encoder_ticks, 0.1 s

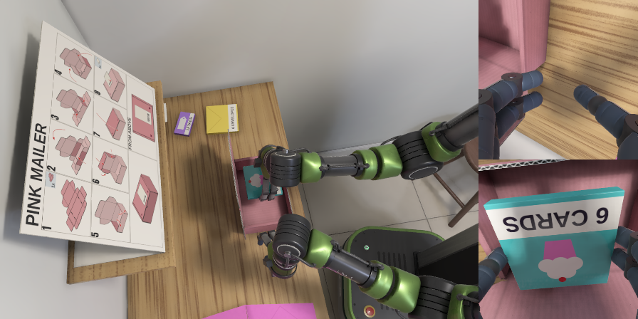R joints -14 20 85 -40 -94 -92, 627 -156 930, 18 4 -98, -24 97 0, 99, tips 0 -58 145, 12 59 147, -12 59 147. L joints -18 19 91 -19 -110 -57, 601 59 949, 31 -34 -89, -25 87 -42, 30, tips 0 24 145, 12 -23 147, -12 -23 146. Torso joints 699. Base. Camera 603 267 1966, 9 -42 -90, -99 -10 -5
1885,2274,3013,1588,984,999,99,0,-58,145,12,59,147,-12,59,147,1848,2259,3088,1826,796,1405,30,0,24,145,12,-23,147,-12,-23,146,699,0,0,2048

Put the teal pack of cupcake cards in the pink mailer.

1865,2283,3002,1589,972,1012,84,0,-49,146,12,51,148,-12,51,148,1847,2258,3090,1826,796,1405,30,0,24,145,12,-23,147,-12,-23,147,699,0,0,2048
